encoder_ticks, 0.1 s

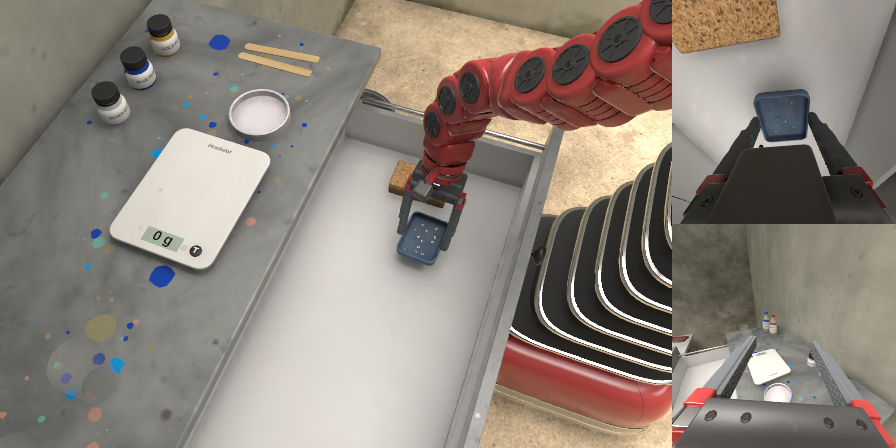R joints -33 2 28 19 -39 14 -83, 624 67 505, 47 88 -7, 87 -48 -9, 80. L joints -61 -3 18 14 29 -21 -48, 364 229 53, 2 31 -95, -100 6 0, 69. Torso joints 869. Camera 274 779 983, 22 -47 -85, -93 -37 -3
1674,2073,2364,2260,1609,2205,1100,80,1350,2009,2253,2206,2382,1805,1506,69,869

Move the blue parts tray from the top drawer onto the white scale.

1674,2073,2365,2260,1609,2205,1102,80,1416,1986,2324,2252,2494,1769,1501,65,868
